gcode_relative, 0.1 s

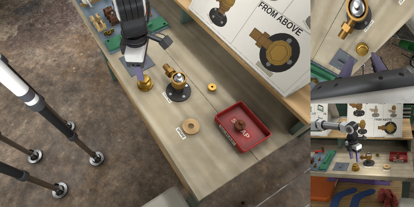R 423 -446 89, 0 -1 -100, -79 -61 0, 52. Camera 165 -810 623, 32 40 -86, 70 -71 -7

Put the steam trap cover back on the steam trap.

G91 G1 X0.0 Y0.0 Z-12.0 A0.0 B0.0 C0.0 S46.4
